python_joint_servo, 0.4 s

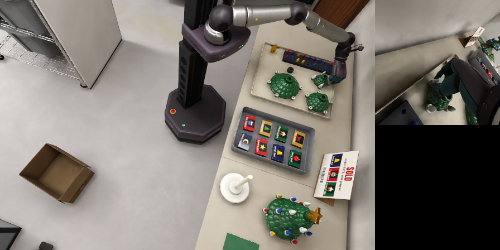R joints -60 88 -24 24 -14 68 94, 557 512 890, 0 0 -100, 87 -49 0, 2, tips 15 34 124, 16 58 125, 7 45 63, -11 43 56, -22 42 51. Torso joints 789. Base. Camera 666 -672 1953, -31 28 -91, 58 81 5
arm.servo_j([-1.043, 1.534, -0.421, 0.418, -0.242, 1.186, 1.635])
arm.gripper.move(0.002)
arm.move_thumb(0.015, 0.034, 0.124)
arm.move_index(0.016, 0.058, 0.125)
arm.move_middle(0.007, 0.045, 0.063)
arm.move_ring(-0.011, 0.043, 0.056)
arm.move_little(-0.022, 0.042, 0.051)
torso.move(0.789)
base.move(0.000, 0.000, 0.000)

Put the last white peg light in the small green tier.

arm.servo_j([-1.041, 1.547, -0.421, 0.405, -0.242, 1.186, 1.639])
arm.gripper.move(0.000)
arm.move_thumb(0.016, 0.048, 0.119)
arm.move_index(0.018, 0.046, 0.121)
arm.move_middle(0.007, 0.045, 0.062)
arm.move_ring(-0.011, 0.044, 0.055)
